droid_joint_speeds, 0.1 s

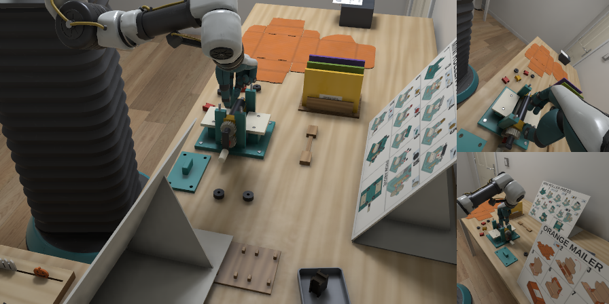R joints 39 34 67 67 -104 -77, 507 -394 146, 0 2 -100, 27 96 2, 29, tips 15 24 124, 23 69 126, 6 69 125, -10 40 66, -21 39 60. Torso joints 428. Base. Camera 522 -1340 720, -2 79 -61, 100 1 -1

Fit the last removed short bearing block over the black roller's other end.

[-0.28, -0.06, 0.66, 0.02, 0.13, 0.69, 0.69, 0.000, 0.000, 0.000, 0.000, 0.000, 0.000, 0.000, 0.000, 0.000, 0.000, 0.000, 0.000, 0.000, 0.000, 0.000, 0.000, 0.000, 0.000, 0.00]
